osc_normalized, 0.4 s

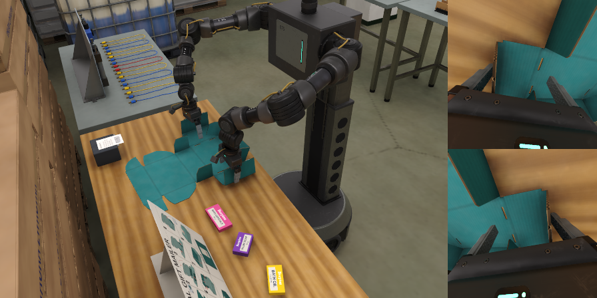R 545 -171 42, 0 20 -98, 1 -98 -20, 110. L 538 155 41, 0 -19 -98, 2 -98 19, 110. Base. Camera 1062 1253 1117, -33 -71 -62, -88 47 -7

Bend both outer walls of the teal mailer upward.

[-0.007, 0.065, 0.156, 0.000, 0.000, 0.000, -1.00, 0.001, -0.063, 0.158, 0.000, 0.000, 0.000, -1.00, 0.000, 0.000, 0.000]
